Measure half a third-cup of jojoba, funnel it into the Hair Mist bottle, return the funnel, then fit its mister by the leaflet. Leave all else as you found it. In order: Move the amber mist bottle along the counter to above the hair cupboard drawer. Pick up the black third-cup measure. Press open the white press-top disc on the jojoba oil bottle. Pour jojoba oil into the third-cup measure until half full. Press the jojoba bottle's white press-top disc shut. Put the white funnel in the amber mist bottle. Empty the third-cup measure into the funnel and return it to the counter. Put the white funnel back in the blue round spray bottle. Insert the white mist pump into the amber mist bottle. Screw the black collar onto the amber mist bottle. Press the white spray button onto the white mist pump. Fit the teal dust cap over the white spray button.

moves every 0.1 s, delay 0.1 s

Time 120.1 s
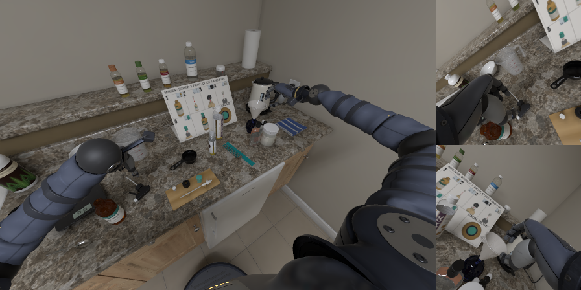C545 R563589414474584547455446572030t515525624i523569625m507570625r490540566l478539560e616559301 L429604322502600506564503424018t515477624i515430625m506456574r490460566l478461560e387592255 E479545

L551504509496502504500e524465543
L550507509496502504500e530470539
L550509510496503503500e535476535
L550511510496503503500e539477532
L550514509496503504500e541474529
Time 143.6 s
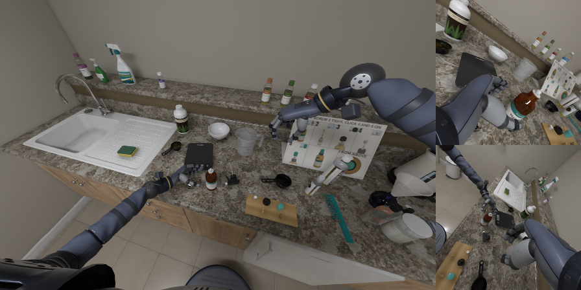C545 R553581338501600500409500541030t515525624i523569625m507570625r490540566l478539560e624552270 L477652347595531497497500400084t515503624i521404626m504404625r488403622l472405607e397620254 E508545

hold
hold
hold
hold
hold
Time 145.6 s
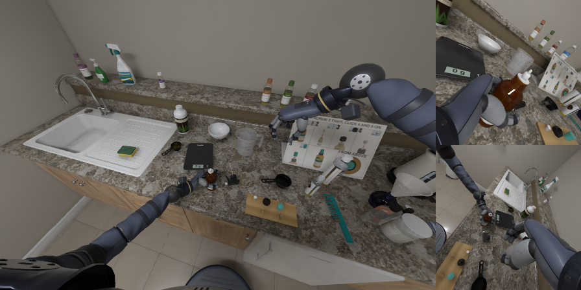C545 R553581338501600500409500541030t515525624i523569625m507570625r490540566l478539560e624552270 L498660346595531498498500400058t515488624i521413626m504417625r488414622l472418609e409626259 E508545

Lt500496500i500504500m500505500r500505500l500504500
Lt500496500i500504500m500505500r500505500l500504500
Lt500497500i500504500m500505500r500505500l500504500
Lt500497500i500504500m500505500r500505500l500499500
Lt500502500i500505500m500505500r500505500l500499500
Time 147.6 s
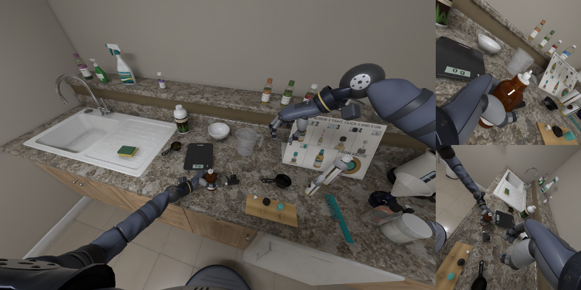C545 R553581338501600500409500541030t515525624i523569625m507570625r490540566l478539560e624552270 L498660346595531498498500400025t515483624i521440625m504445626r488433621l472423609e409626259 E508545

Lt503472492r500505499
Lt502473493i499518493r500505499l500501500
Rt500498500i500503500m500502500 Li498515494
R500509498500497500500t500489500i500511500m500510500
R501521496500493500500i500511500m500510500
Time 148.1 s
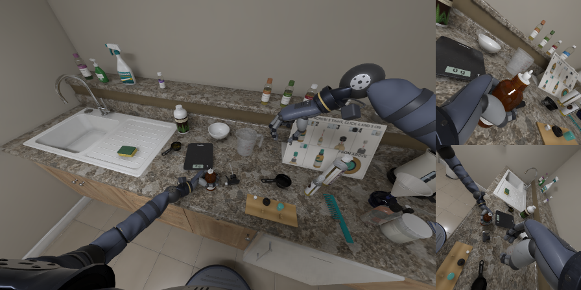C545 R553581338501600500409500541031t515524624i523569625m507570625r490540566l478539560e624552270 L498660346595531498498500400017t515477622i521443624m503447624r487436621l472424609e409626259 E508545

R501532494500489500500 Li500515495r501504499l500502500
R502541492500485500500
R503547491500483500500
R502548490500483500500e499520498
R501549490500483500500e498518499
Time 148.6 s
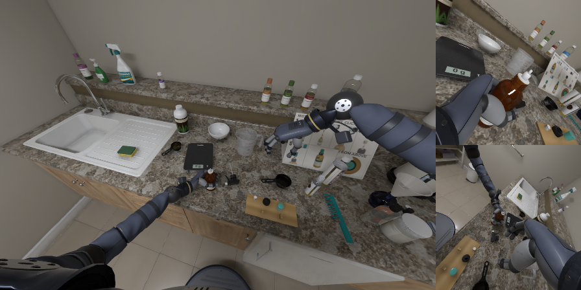C545 R554600334501600500402500519052t515514624i523580625m507580625r490540566l478539560e624562269 L498660346595531498498500400017t515477623i521443624m503447624r488436621l472425609e409626259 E508545

R502549490500483500500e496518501
R502549491500483500500e494519503
R502549491500483500500
R502549491500483500500
R502549490500483500500
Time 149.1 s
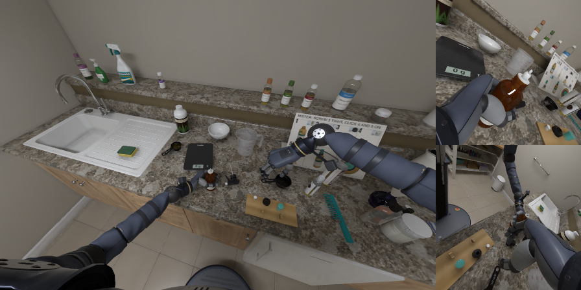C545 R555628329500600500401500486052t515514624i523580625m507580625r490540566l478539560e622572270 L498660346595531498498500400017t515477623i522443624m503447624r488436621l472425609e409626259 E508545

R502547490500483500500
R502544491500484500500e488516507
R502536493500487500500
R501526495500490500500
R501516497501494499500 Lr500505498
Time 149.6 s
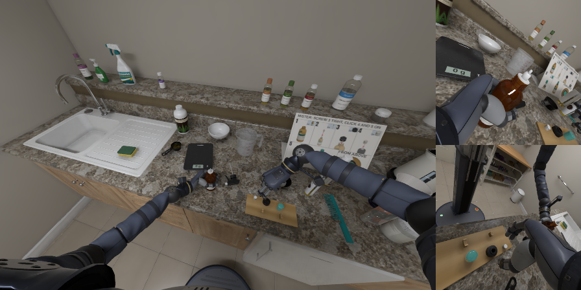C545 R557652324499600500410499457052t515514624i523580625m507580625r490540566l478539560e616583273 L498660346595531498498500400017t515477623i522443624m503447624r488436621l472425609e409626259 E508545

R500507498
R500501500500500500500
R500500500
hold
hold
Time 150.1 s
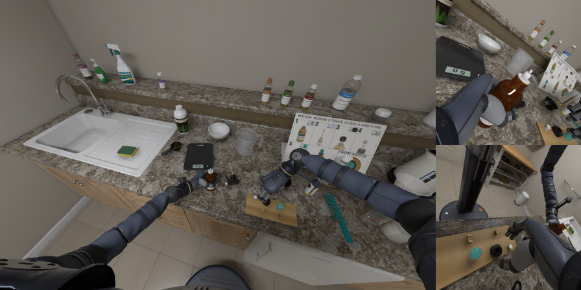C545 R557657323500600500412500452052t515514624i523580625m507580625r490540566l478539560e614585274 L498660346595531498498500400017t515477623i522443624m503447624r488437621l472425609e409626259 E508545

hold
hold
hold
R499499501
hold
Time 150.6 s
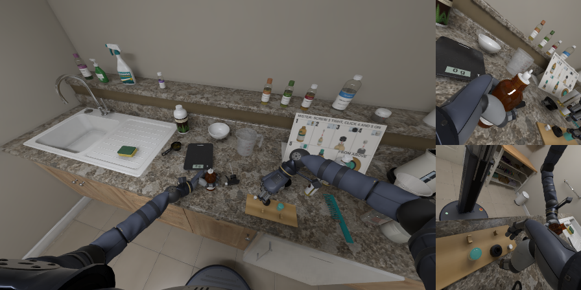C545 R557657323500600500412500453052t515514624i523580625m507580625r490540566l478539560e614585274 L498660346595531498498500400017t515477623i522443624m503447624r488437621l472425609e409626259 E508545

hold
hold
hold
hold
hold
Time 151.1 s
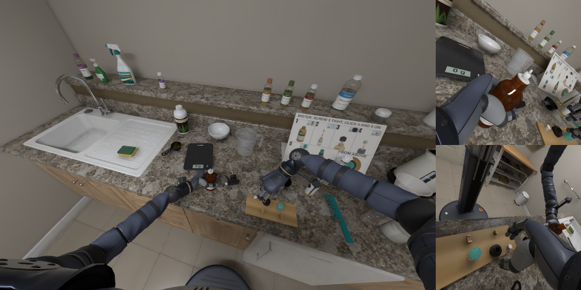C545 R557657323500600500412500453052t515514624i523580625m507580625r490540566l478539560e614585274 L498660346595531498498500400017t515477623i522443624m503447624r488437621l472425609e409626259 E508545

hold
hold
hold
hold
hold
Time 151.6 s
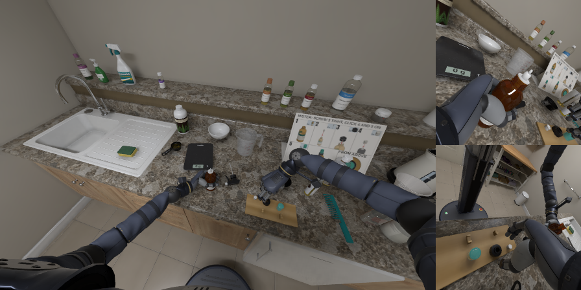C545 R557657323500600500412500453052t515514624i523580625m507580625r490540566l478539560e614585274 L498660346595531498498500400017t515477623i522443624m503447624r488437621l472425609e409626259 E508545

R501509499
R501518499
R501520499
R501517500500499500500
R501514500
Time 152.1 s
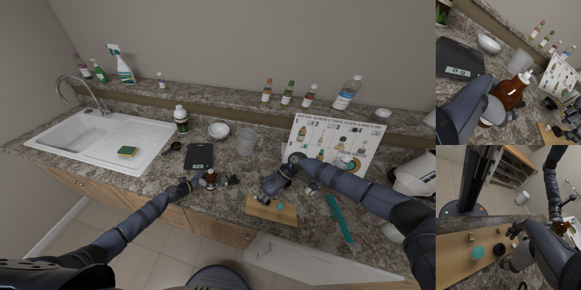C545 R557662323500600500412500453052t515514624i523580625m507580625r490540566l478539560e612588274 L498660346595531498498500400017t515477623i522443624m503447624r488437621l472425609e409626259 E508545

R500512499
R500511499
R500509500
R500505500
R500502500
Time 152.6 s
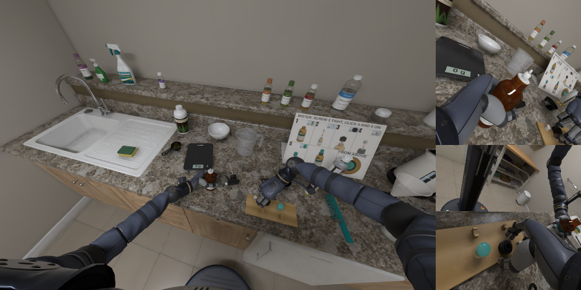C545 R557669323500600500412500452052t515514624i523580625m507580625r490540566l478539560e610591274 L498660346595531498498500400017t515477623i522443624m503447624r488437621l472425609e409626259 E508545

hold
Rt500505500i500496500m500496500
Rt500506500i500495500m500495500
Rm500495500 Lt501473493
Rt500504500i500496500m500495500
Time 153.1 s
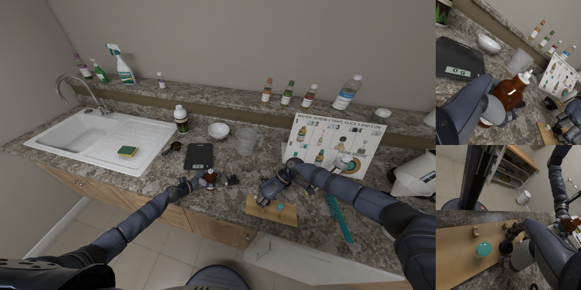C545 R557670323500600500412500452045t515517624i523577625m507577625r490540566l478539560e610591274 L498660346595531498498500400017t515477623i522443624m503447624r488437621l472425609e409626259 E508545

Rt500503500i500496500m500495500
Rt500503500i500496500m500495500
Rt500503500i500496500m500495500
Rt500504500i500496500m500495500
Rt500504500i500496500m500495500
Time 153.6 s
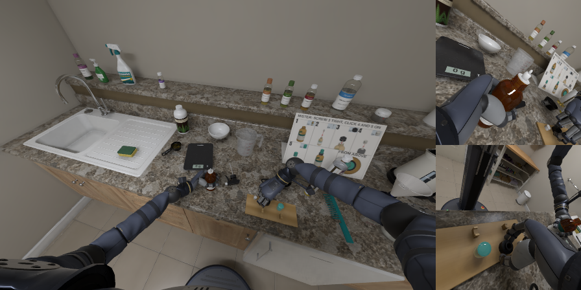C545 R557670323500600500412500452033t515522624i523571625m506569625r490540566l478539560e610591274 L498660346595531498498500400017t515477623i522443624m503447624r488437621l472425609e409626259 E508545

Rt500499500i500496500m500499500
Ri500496500
Ri500496500
Rt500502500i500501500m500498499
Rt501511498i500498499m500495498r500500499l501500499
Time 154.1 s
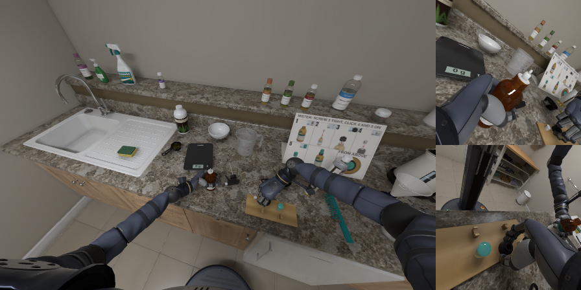C545 R557670323500600500412500452030t515521624i523566625m507567626r490540566l478539560e610591274 L498660346595531498498500400017t515477623i522443624m503447624r488437621l472425609e409626259 E508545

Rt501515497i499496499m500493498r500500497l501501497
Rt501515497i499494499m499493498
R500499500t501514497i499493498m499492497r500500497l501500497
R500493500r500500497l501500498e503494501
R499486500l500500498e505491502
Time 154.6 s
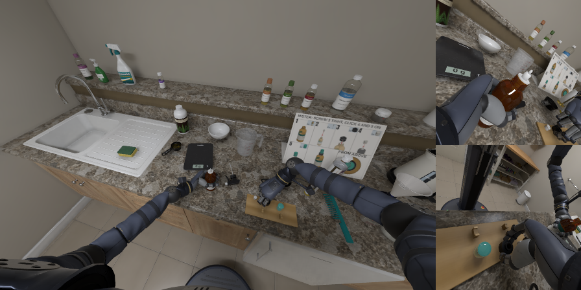C545 R557670323500600500412500452027t515524624i523566625m506566625r490540563l479540556e610591274 L498660346595531498498500400017t515477623i522443624m503447624r488437621l472425609e409626259 E508545

R497479501r500500497l500500498
R493475502
R480475508r500501497l500501498
R467477512
R460475514500499500500
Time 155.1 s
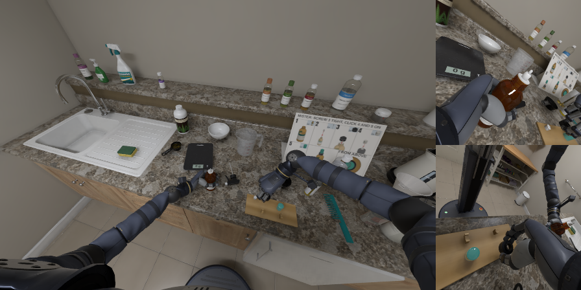C545 R553659324500600500412500452027t515524624i523565625m506566625r490540559l479540553e611586276 L497660346595531498498500400017t515477623i522443624m503447624r488437621l472425609e409626259 E508545

R459473514t500514497r500501499l500501498e480491523
R460472513500499500500e478489524
R460472513e476490523
R460472514500499500500r500501499e474491522
R460472514e473489521
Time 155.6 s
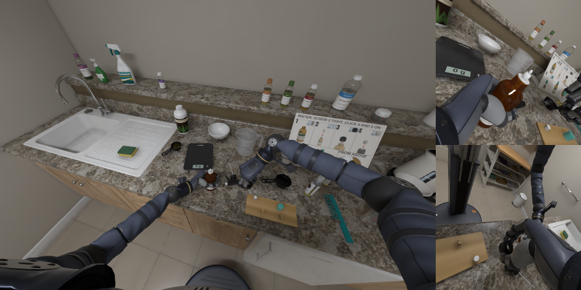C545 R531644332500600500413500450027t515524624i523565625m506566625r490541557l478541551e600582288 L498660346595531498498500400017t515477623i522443624m503447624r488437621l472425609e409626259 E508545

R460472514
R459473514500499501500
R458476514
R458480514500499500500 Lt502474494m502507497l499501500
R460486514
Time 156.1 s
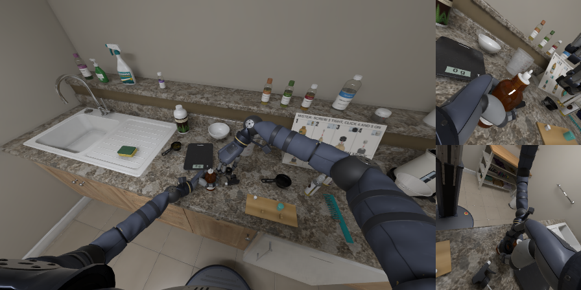C545 R508629340500600500414499449027t515524624i523565625m506566625r490542556l478541551e582576299 L498660346595531498498500400017t515477623i522443624m503447624r488437621l472425609e409626259 E508545

R464495512e462492511
R474505509t501515496r500501499 Lm500504498r500505498l500502500
R485512506t501514497
R493510502
R498504501
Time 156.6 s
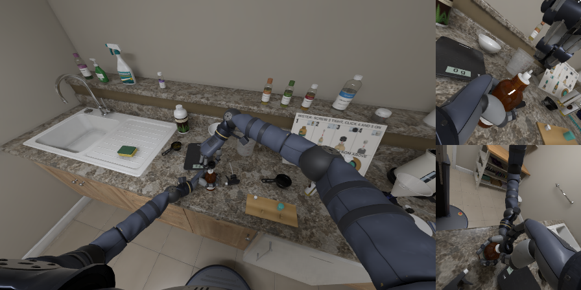C545 R492628345500600499414500448026t515524624i523565625m506566625r490543556l478541551e564574304 L498660346595531498498500400017t515478623i522443624m505448624r488437621l472425609e409626259 E508545

hold
hold
hold
R500500500
hold
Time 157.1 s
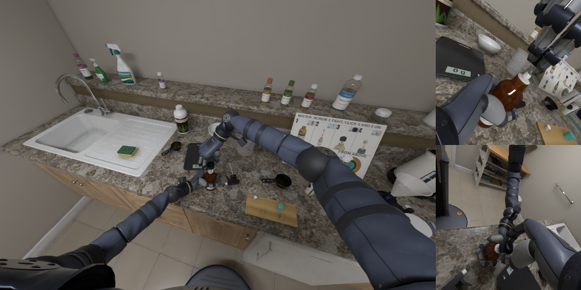C545 R491629345500600500414500448027t515524624i523565625m506566625r490543555l478541551e563575304 L498660346595531498498500400017t515478623i522443624m505448624r488437621l472425609e409626259 E508545

R500500500500499500500
hold
hold
hold
Lm500504499l501502499
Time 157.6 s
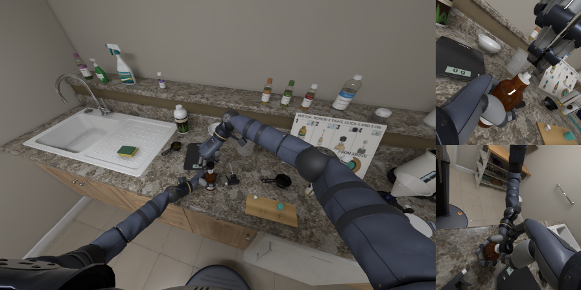C545 R491629345500600500415500448027t515524624i523565625m506566625r490543555l478541551e562575304 L498660346595531498498500400017t515478623i522443624m505448624r488437621l472425609e409626259 E508545

hold
hold
hold
R500506499500500501500
R500512498499500502500
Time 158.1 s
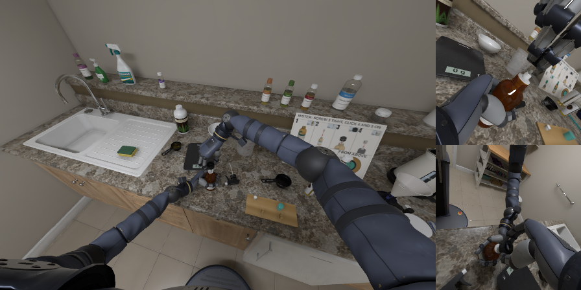C545 R491629346500600500415500448027t515524624i523565625m506566625r490543555l478541551e562575304 L498660346595531498498500400017t515478623i522443624m505447625r488437621l473425608e409626259 E508545

R501514497499500503500
R501514498499500503500
R500512499
R499509499
hold
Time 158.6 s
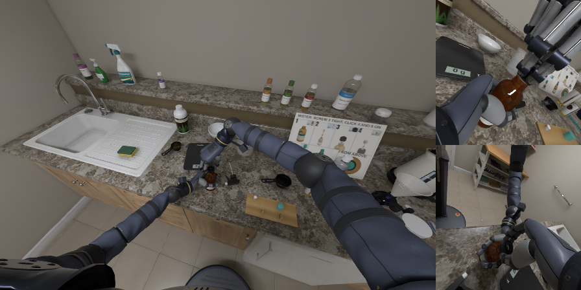C545 R491636344496600498415495448027t515524624i523565625m506566625r490543555l478541550e562580303 L498660346595531498498500400017t515478623i522443624m505447625r488437621l473425608e409626259 E508545

R500501500
hold
hold
hold
hold
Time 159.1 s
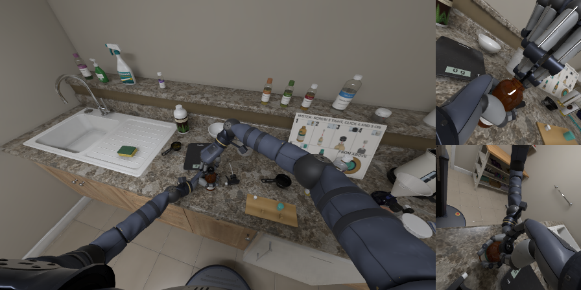C545 R491637344496600498415496448027t515524624i523565625m506566625r490543555l478541550e562580303 L498660346595531498498500400017t515478623i522443624m505447625r488437621l473425608e409626259 E508545

Lt503474494m500505498l501503500
hold
hold
hold
hold
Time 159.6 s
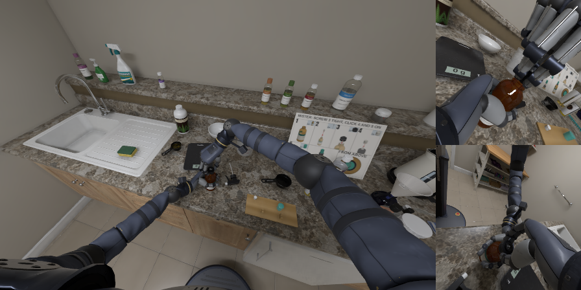C545 R491637344496600498415496448027t515524624i523565625m506566625r490543555l478541550e562580302 L498660346595531498498500400017t516478623i522443624m505448625r488437621l473426609e409626259 E508545

hold
hold
hold
hold
hold
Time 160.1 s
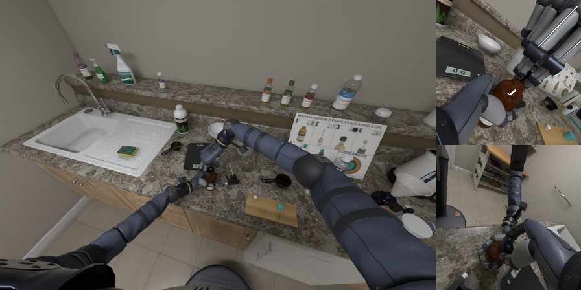C545 R491637344496600498415496448027t515524624i523565625m506566625r490543555l478541550e562580302 L498660346595531498498500400017t516478623i522443624m505448625r488437621l473426609e409626259 E508545

hold
hold
hold
hold
hold
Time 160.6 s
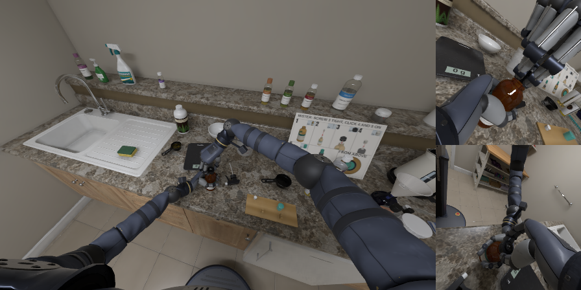C545 R491637344496600498415496448027t515524624i523565625m506566625r490543555l478541550e562580302 L498660346595531498498500400017t516478623i522443624m505448625r488437621l473426609e409626259 E508545

hold
hold
hold
hold
hold
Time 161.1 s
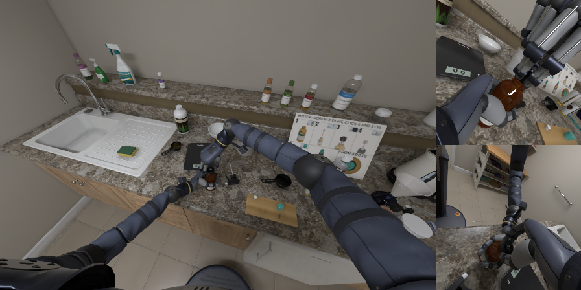C545 R491637344496600498415496448027t515524624i523565625m506566625r490543555l478541550e562580302 L498660346595531498498500400017t516478623i522443624m505448625r488437621l473426609e409626259 E508545

hold
hold
Rt502515497m500493498
hold
hold
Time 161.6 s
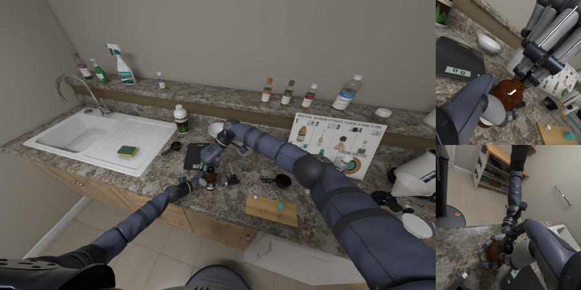C545 R491637344496600498415496448027t515524624i523565625m506566625r490543555l478541550e562580302 L498660346595531498498500400017t516478623i522443624m505448625r488437621l473426609e409626259 E508545

hold
hold
Lt501474494m499505497r501505498
hold
hold
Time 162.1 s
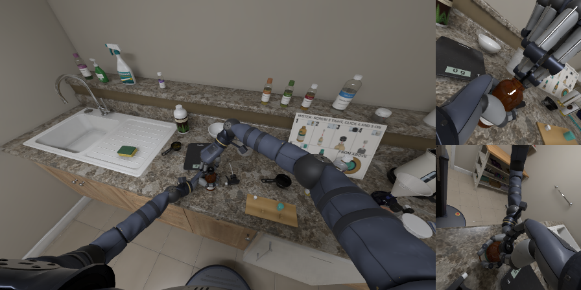C545 R491637344496600498415496448027t515524624i523565625m506566625r490543555l478541550e562580302 L498660346595531498498500400017t516478623i522443624m505448625r488437621l473426609e409626259 E508545

hold
Lt502474494m501506497
hold
hold
Lm500505498
